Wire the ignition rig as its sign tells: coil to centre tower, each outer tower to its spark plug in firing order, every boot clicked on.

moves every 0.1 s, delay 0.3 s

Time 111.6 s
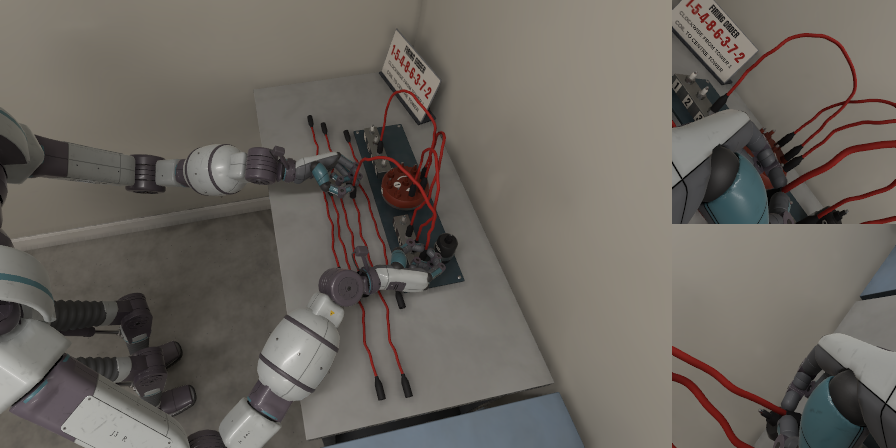C558 R553728370551525582583512445000t523545633i527571636m509556578e434732253 L509721413578524442443487419000t522455633i527430636m509444578e350751449

R500508500
R500508499
R500506499
hold
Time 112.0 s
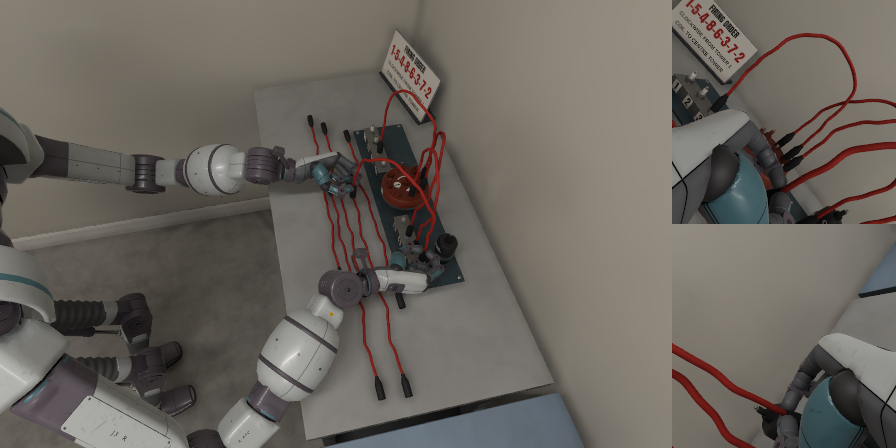C558 R553731370551525582583512445000t523545633i527571636m509556578e433733254 L509721413578524442443487419000t522455633i527430636m509444578e350751449

hold
hold
R500505500t502510496i502490495m500500501
R500511500t502512495i502488494e498503500
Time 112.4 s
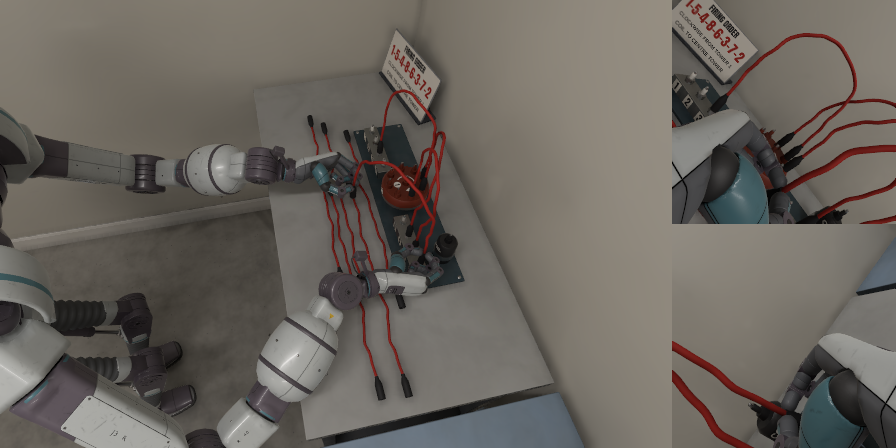C558 R553733370551525582583512445000t523545633i527571636m509556578e432734254 L509721413578524442443487419000t522455633i527430636m509444578e350751449

R499515500e496504500
R499516499t503513494i503487493e495505501
R499520500t503516492i503485491e494507502
R500522500t503518491i503483490
R500521500t502520489i503481488
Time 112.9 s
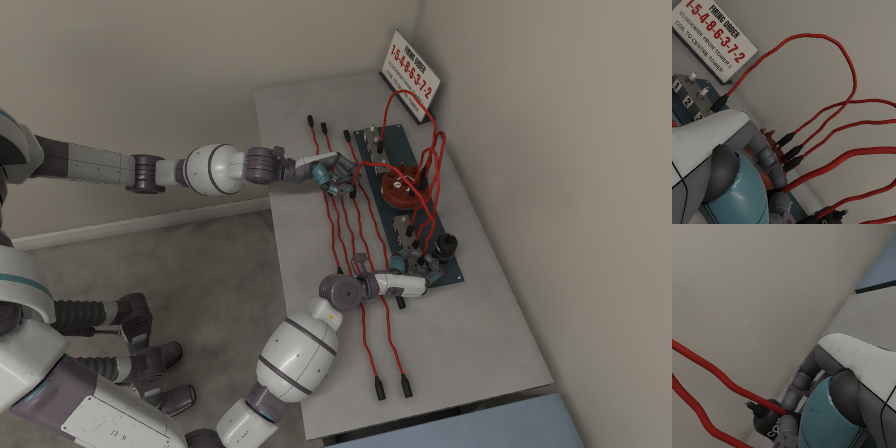C558 R553736370551524582583512445000t523546633i527571636m509556579e431735254 L509720413578524442443487419000t522455633i527430636m509444578e350751449

Rt503523487i504479486
Rt503525486i504477485
hold
Ri504477484
